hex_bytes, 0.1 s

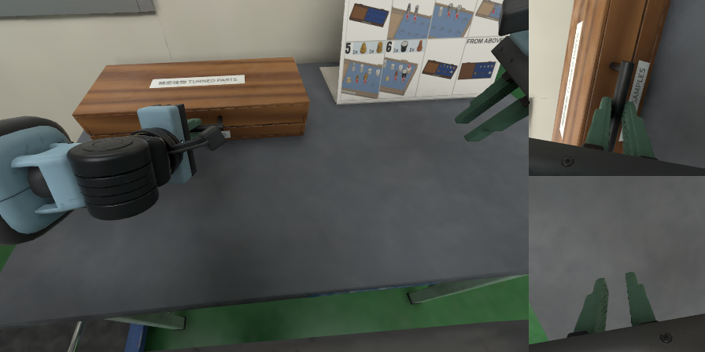R 301 212 252, -10 98 18, -6 -18 98, 22. L -131 284 325, 11 46 88, 4 88 -47, 14. Base. Head -4 53. Camera 354, 0 80 60, 100 0 0

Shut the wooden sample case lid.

800800800800800800CCE7FF819807800800800E6E800800800800800
